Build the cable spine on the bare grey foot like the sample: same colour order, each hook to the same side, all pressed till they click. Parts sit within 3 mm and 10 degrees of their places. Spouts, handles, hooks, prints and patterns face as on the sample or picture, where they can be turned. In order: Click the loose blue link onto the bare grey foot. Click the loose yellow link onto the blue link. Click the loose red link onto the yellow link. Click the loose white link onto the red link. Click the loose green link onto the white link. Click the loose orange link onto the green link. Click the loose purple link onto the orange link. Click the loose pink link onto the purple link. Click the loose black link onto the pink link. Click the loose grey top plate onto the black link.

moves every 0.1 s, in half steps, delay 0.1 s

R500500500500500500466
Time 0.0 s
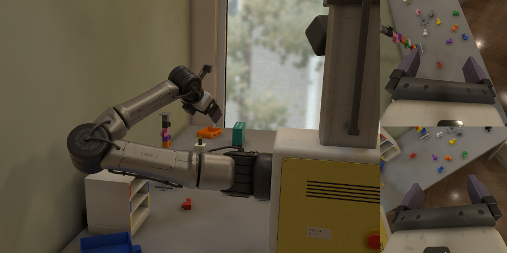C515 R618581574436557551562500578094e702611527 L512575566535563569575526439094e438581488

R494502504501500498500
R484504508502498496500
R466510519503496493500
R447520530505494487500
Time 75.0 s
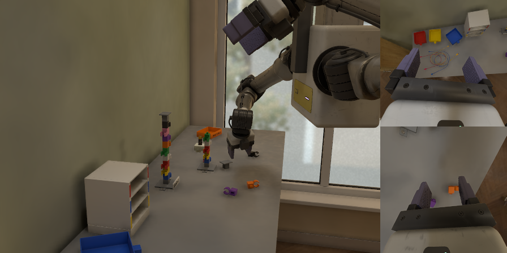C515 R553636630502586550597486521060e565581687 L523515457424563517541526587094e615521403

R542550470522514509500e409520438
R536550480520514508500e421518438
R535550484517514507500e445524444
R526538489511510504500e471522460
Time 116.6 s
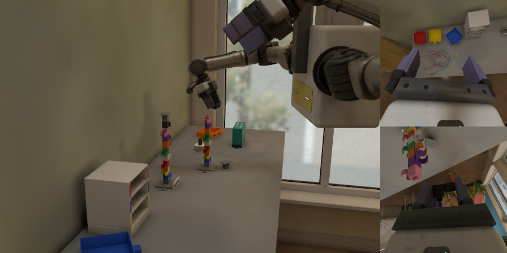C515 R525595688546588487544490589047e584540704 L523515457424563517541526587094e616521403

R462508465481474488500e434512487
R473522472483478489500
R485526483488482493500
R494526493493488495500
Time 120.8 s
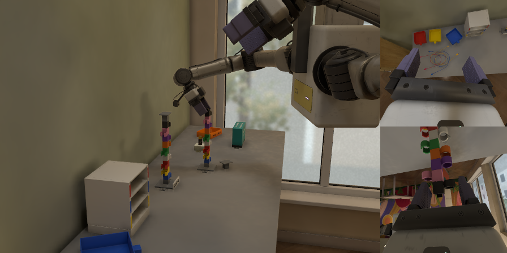C515 R518599682554583485526501596060e572544701 L523515457424563517541526587094e616521403

R513458499501510513500
R528466494503512519500
R548482489505516526500
R560502485506520528500
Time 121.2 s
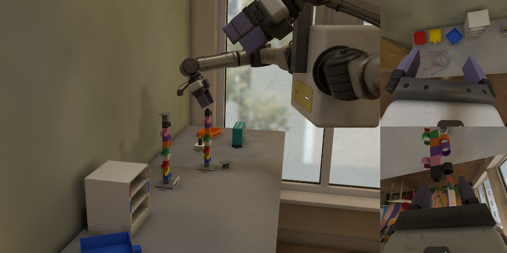C515 R523592681541590483534503594060e584539704 L523515457424563517541526587094e616521403

R561524488508522529500
R554542489508522529500
R543556489510522528500
R535564493511522526500e559486498
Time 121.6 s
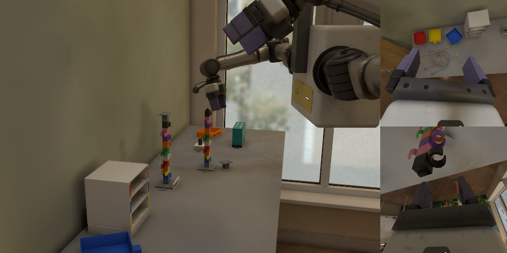C515 R535600678518597484548505587060e603534705 L523515457424563517541526587094e616521403

R526570495513522527500e546492497
R518572499516522526500e529496499
R513574499516524524500e513498499
R509574499516524524500e500502500
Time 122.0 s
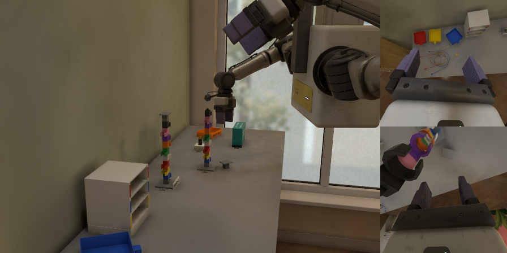C515 R539616678498600494561506579060e609533704 L523515457424563517541526587094e616520403

R508574501520524521500e488510502
R505572504520524519500
R500572504523524518500
R500570504524524516500
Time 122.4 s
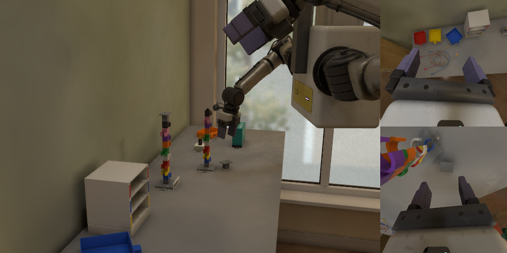C515 R540634678483598513575504566060e604536705 L523515457424563517541526587094e615521403

R499570504525524514500
R498566506525522512500
R498554506522518511500
R500542504519514507500
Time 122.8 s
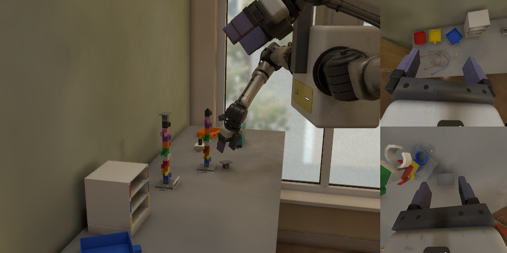C515 R540646679478593530583502556060e593544704 L523515457424563517541526587094e615521403

R501526503511510504500
R499512502506504502500
hold
hold
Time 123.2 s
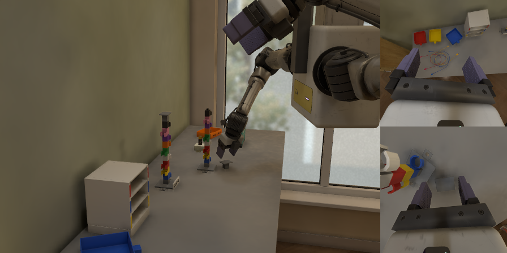C515 R540649680478591536585500553060e589548704 L523515457424563517541526587094e615521403

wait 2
R500506500
R502512501
R502524501
R500534500500502500500
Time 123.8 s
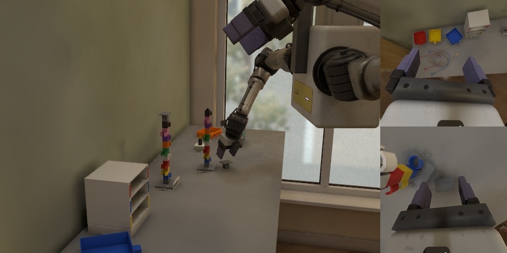C515 R540652680478591536585500553060e588549703 L523515457424563517541526587094e615521403

R500540500e469520492
R501538498500500500492
R500526500
R502518501
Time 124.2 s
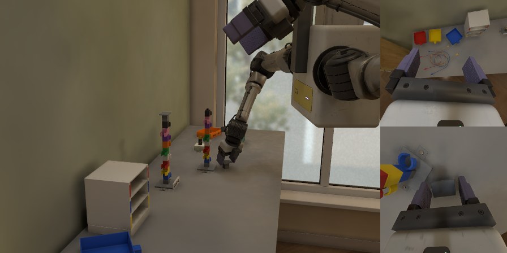C515 R540659680478591536585500552060e582553702 L523515457424563517541526587094e616521403

R500508500500500500492
R500502500500500500492
hold
hold
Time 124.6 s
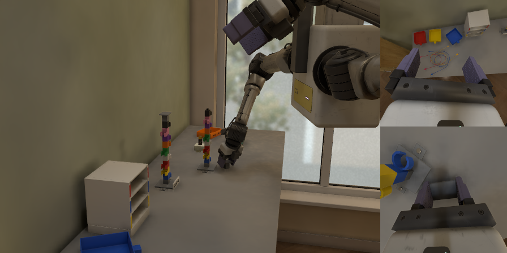C515 R540660680478591536585500552049e582553702 L523515457424563517541526587094e616521403

R500494500501500498492
R500482500501498498500
R500464500503494499500
R502446501503490499500
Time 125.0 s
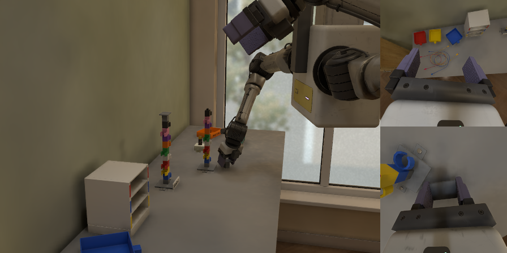C515 R541657680478591536584499554049e584551702 L523515457424563517541526587094e616521403

R502426501503486497500
R504410501503484497500
R504400501504480495500
R502394501504478495500
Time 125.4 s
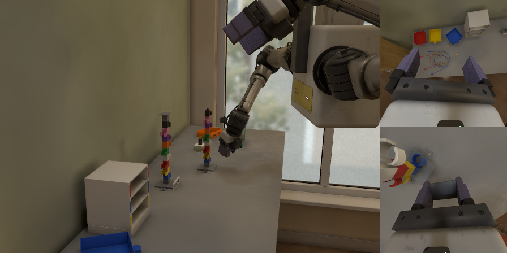C515 R541641680476590536579496562049e596541705 L523515457424563517541526587094e616521403

R497390501504476495500
R493390501501476496500
R487392501500474496500e570468492
R478392500499472497500e558476489
